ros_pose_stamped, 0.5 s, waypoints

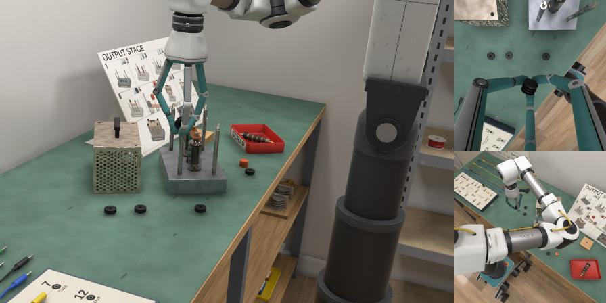R 400 -61 199, 0 0 -100, -100 -2 0, 7, tips 0 -10 199, 8 5 199, -8 4 199. Base. Camera 8 906 560, 27 -89 -36, -94 -32 9
pose: {position: {x: 0.4001, y: -0.0610, z: 0.1993}, orientation: {x: 0.716, y: -0.698, z: -0.001, w: 0.002}}
gripper: {position: 0.0066}
thumb: {thumb_x: 0.0000, thumb_y: -0.0102, thumb_z: 0.1990}
index: {index_x: 0.0083, index_y: 0.0050, index_z: 0.1989}
middle: {middle_x: -0.0080, middle_y: 0.0044, middle_z: 0.1989}
base: {forward: 0.0000, left: 0.0000, turn_left: 0.000}

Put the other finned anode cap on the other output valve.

pose: {position: {x: 0.3907, y: -0.0105, z: 0.1300}, orientation: {x: 0.716, y: -0.698, z: -0.001, w: 0.001}}
gripper: {position: 0.0067}
index: {index_x: 0.0077, index_y: 0.0042, index_z: 0.1990}
middle: {middle_x: -0.0083, middle_y: 0.0045, middle_z: 0.1990}
base: {forward: 0.0001, left: 0.0000, turn_left: 0.000}
